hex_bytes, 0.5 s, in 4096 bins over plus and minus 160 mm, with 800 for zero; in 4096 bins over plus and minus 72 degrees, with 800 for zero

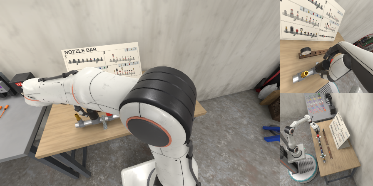R -274 521 404, 1 100 0, 52 0 86, 53, tips 21 30 176, 34 104 178, 9 103 178, -14 57 94, -30 55 84. Base. Camera 680, 0 70 72, 100 0 0

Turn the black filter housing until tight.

7FE7EF7F47FD8062DB9C7800800800800800800800800800800800800800800800800800800
